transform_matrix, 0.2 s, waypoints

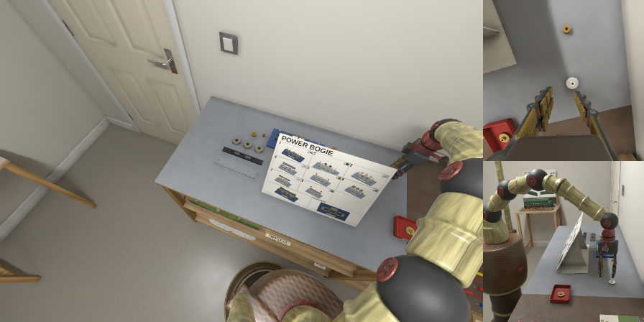R 796 17 70, -1 -1 -100, 99 14 -1, 47. Base. Camera 31 237 886, 36 34 -87, 68 -73 0
matrix: -0.138 0.990 -0.014 0.796 0.990 0.138 -0.006 0.017 -0.004 -0.014 -1.000 0.070; gripper: 0.047
base: 0.000 0.000 0.000

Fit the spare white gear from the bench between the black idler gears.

matrix: -0.291 0.957 -0.002 0.816 0.957 0.291 0.004 0.038 0.004 -0.001 -1.000 0.061
